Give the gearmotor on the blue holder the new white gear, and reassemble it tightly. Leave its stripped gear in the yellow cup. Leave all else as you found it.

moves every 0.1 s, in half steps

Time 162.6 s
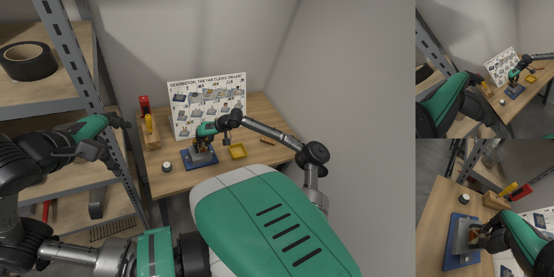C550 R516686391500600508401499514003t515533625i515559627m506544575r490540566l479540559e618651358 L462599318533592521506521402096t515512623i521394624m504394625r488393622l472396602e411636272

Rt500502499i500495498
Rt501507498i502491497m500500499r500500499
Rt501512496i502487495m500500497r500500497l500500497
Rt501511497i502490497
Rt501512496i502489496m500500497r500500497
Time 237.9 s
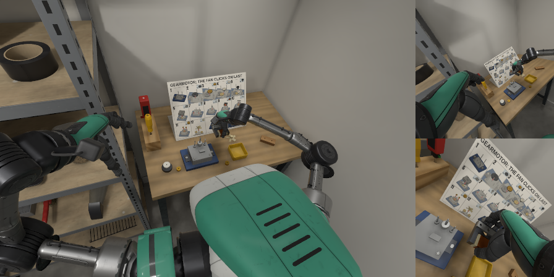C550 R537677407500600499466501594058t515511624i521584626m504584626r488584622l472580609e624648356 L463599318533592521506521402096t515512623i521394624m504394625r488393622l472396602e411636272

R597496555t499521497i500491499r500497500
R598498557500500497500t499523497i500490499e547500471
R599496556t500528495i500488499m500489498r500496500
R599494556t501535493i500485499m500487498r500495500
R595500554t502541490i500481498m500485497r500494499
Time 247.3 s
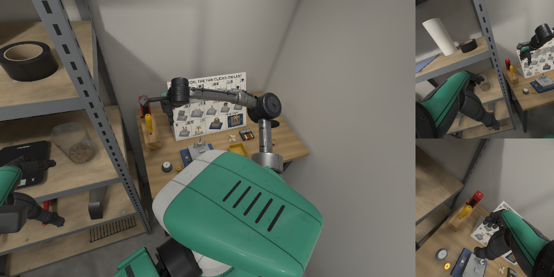C550 R476642390501600500462501592053t516518625i521584626m504588625r487593622l473592608e566621387 L438599289520592534547521414096t515512623i521394624m504394625r487393622l472396602e412636226

R433480575t499490499i500504499m500502500
R433490575501504501500t499482500
R433502578
R433512578501504501500
R433524575e440510490
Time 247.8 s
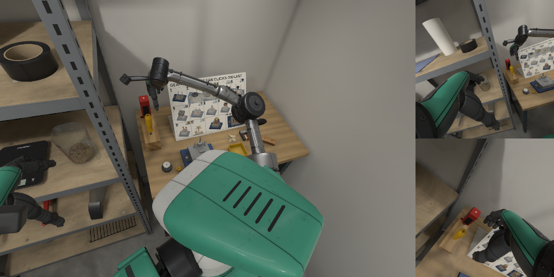C550 R459642409501600499465501594075t515502625i521592625m504592625r487593622l473593608e551621385 L438599289520592534547521414096t515512623i521394624m504394625r488393622l472396602e412636226

R434530573501502501500e441510486
R437534571501502501500e437516484
R442532567501504501500e433518480
R452526552e446514479
R466518537
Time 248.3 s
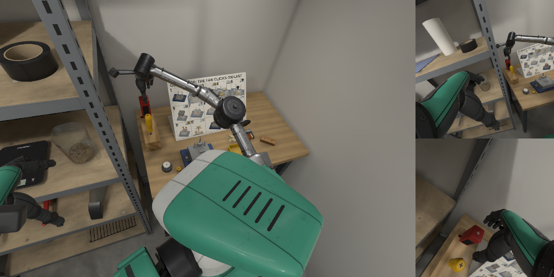C550 R445649426501600499467501594075t515502625i521592625m504592625r487592622l473593608e534625381 L438599289520592534547521414096t515512623i521394624m504394625r487393622l472396602e412636226

R482510519
hold
hold
hold
hold
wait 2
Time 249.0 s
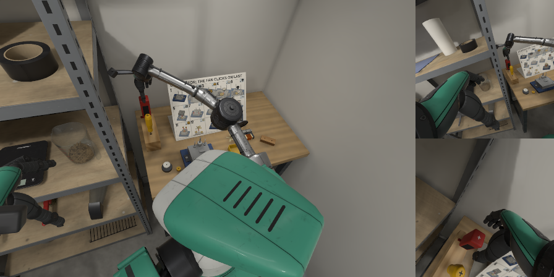C550 R444650427500600500467500594075t515502625i521592625m504592625r487592622l473593608e531626379 L438599289520592534547521414096t515512623i521394624m504394625r487393622l472396602e412636226

hold
hold
hold
R499498499
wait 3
R497524500499500501500t500502500i500496500m500497500r500497500l500497501
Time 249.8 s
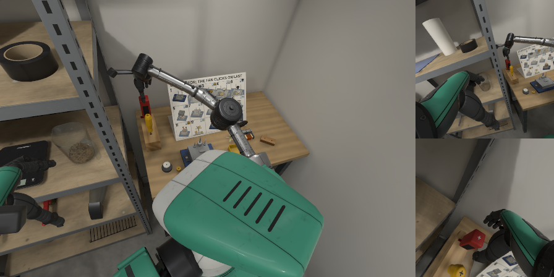C550 R444650427500600500467500594075t515502625i521592625m504592625r487592622l473593608e531626379 L438599289520592534547521414096t515512623i521394624m504394625r488393622l472396602e412636226

R494548500t500504500i500494500m500495500r500495500l500495501
R496562501i500494500m500495500
R499560501t500504500m500496500r500496500
R501558501501502501500t500501500m499500500
R500548500t501510500i500494500m500497500
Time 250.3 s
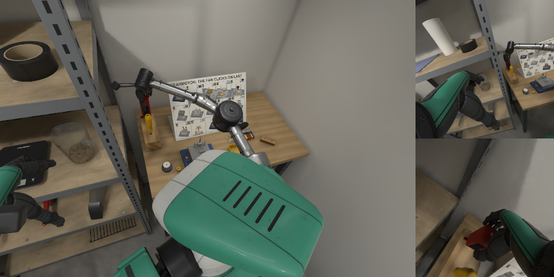C550 R443665427499600500467500594065t515506625i521585625m504586625r487586622l473584610e533632383 L438599289521592534547521414096t515512623i521394624m504394625r488393622l472396602e412636226

R500528500500500500500t500501500i500500501m500499500l499504499
Rt500507500i500497500m500497500l499503499
Rt500497500i500503500m500501500l499504499
R501500499m500501500
Rm500501500
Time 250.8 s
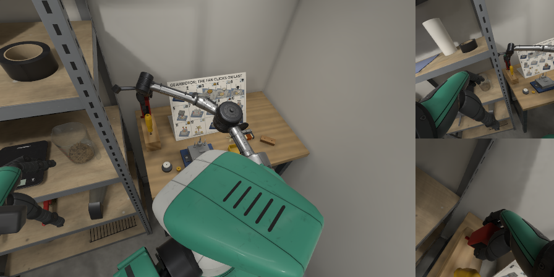C550 R443668427499600500467500594061t515509625i521585625m504585625r487586622l472588610e534634384 L438599289521592534547521414096t515512623i521394624m504394625r488393622l472396602e412636226

Rl499503499
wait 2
Rt500502500i500497500m500497500r500497500l501500500
Rt500507500i500491500m500492500r500492500l500494500
Rt500511500i500488500m500488500r500488500l500491500
Rt500511500i500488500m500488500r500488500l500491499
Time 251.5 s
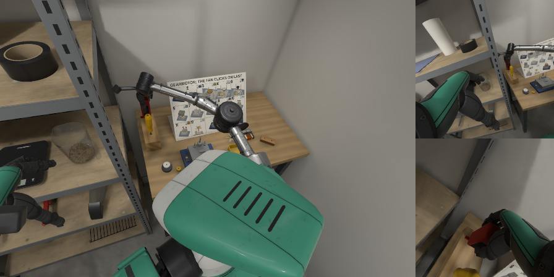C550 R443668427499600500467500594045t515516625i521576625m504576625r487577622l472580610e534634384 L438599289520592534547521414096t515512623i521394624m504394625r488393622l472396602e412636226

Rt500510500i500489500m500489500r500488500l500492499
Rt500509500i500495500m500495500r500495500l500490500
Rt500509498i500496499m500498499r500496500l500493500
Rt502531490i499486496m500494497r501496499
Rt505548478i499476491m501488495r501493498
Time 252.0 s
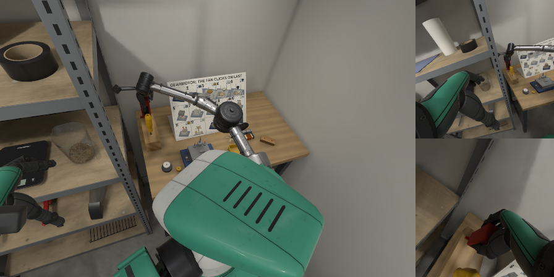C550 R443668427500600500467500594036t516520624i521572625m504572625r487570622l473570609e534634384 L438599289520592534547521414096t515512623i521394624m504394625r487393622l472396602e412636226

Rt506551475i499472490m501486495r501492498
Rt505551474i499468488m501482494l500499500
Rl500496500
Rt503550475
Rt502547477i501469489m501484494
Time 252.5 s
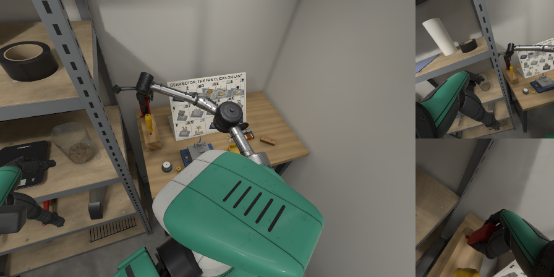C550 R443668427500600500467500594035t518522624i518572625m504571625r487569622l472567609e534634384 L438599289521592534547521414096t515512623i521394624m504394625r488393622l472396602e412636226

Rt500542482i502474492m501486495r501494498
R500494500t499536487i502477494m501488497
R500472500t497531489i501480495m500489497r501495499
R500446500t497529491i500481495m500490497r501496499e489474488
R500428497t497526492i500483496e488464481
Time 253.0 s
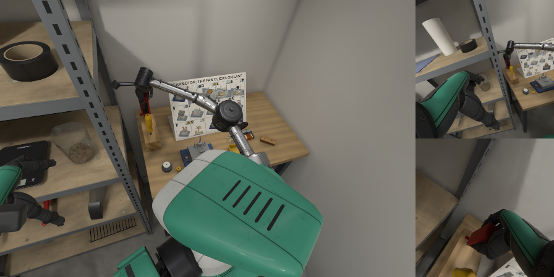C550 R443661427500600500467500594036t516521624i521572626m504572626r487570622l472566609e533632383 L438599290521592533547521414096t515512623i521394624m504394625r488393622l472396602e412636226

R503422497t498525493m501491497
R509422495t499533490i499481495m501489497
R522434491t501538486i499479493m500488496r501494498
R552454480500498500500t502542484i499477493m500487496
R584470467t503543483
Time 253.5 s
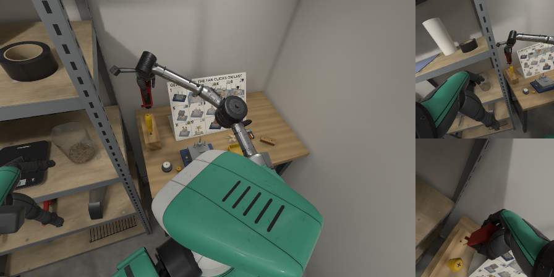C550 R450646424500600500466500594036t514520624i521570625m504571625r488570622l473566609e535624381 L437599289521592534547521414096t515512623i521394624m504394625r487393622l472396602e412636226

R601482457499498501500t503544482i499477492e613492538
R600484444499496501500e609496528
R590488432t503542484i499477493e594498517
R576490417499496499500t503540485i499478493r500494499e576500509
R564496407499496499500t503539486e562498503
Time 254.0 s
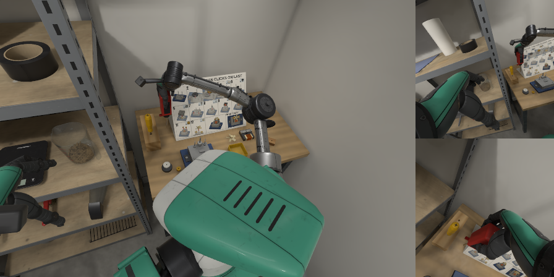C550 R472644407498600500464499593036t514520624i522571626m504571626r487571622l473566609e561624388 L438599289521592534547521414096t515512623i521394624m504394625r487393622l472396602e412636226

R557498402497496500500t503537487i499480494m500488496r500495499e551496500
R554498402t503535488i499481494m500489496e543492496
R554498402497498500500t502534489
R554498402499496499500i499482495
R550498409
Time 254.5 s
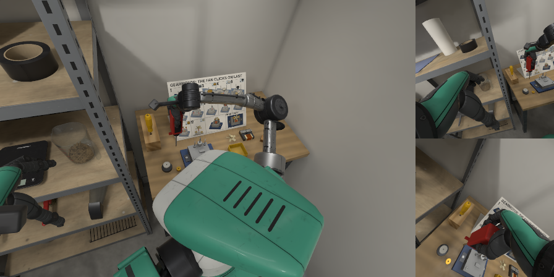C550 R485644382497600499461499592036t515520624i521571625m504571625r487570622l473566609e572623387 L438599289521592534547521414096t515512623i521394624m504394625r488393622l472396602e412636226

R540498428499498499500i499481495
R528498450e516484491
R515500472496498498500t503535488e513484491
hold
hold
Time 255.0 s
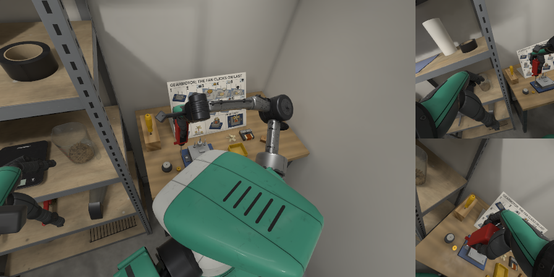C550 R490644373497600498460501592036t515520624i521571626m504571625r487570622l473566609e576620386 L438599289520592534547521414096t515512623i521394624m504394625r487393622l472396602e412636226

Rt502536488i500479494r501495499
hold
B498500492
B496499478
B492498461
